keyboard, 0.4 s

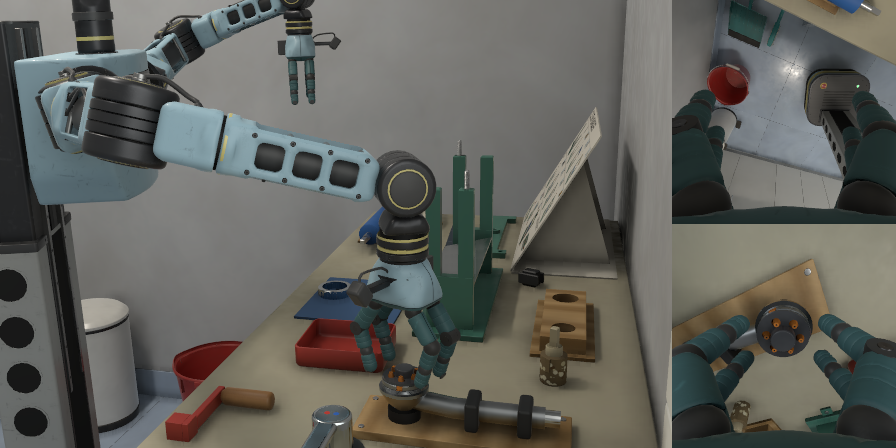R 66 403 834, 0 100 0, -75 0 66, 57, tips 18 -37 131, 19 37 131, -19 37 131, -19 -37 131. L -82 169 1730, 0 100 0, 7 0 -100, 112, tips 19 66 131, 19 -66 131, -19 -66 131, -19 66 131. Base. Camera 485, -1 26 96, 100 4 0

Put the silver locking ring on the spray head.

R> a2 r33 w12 q4
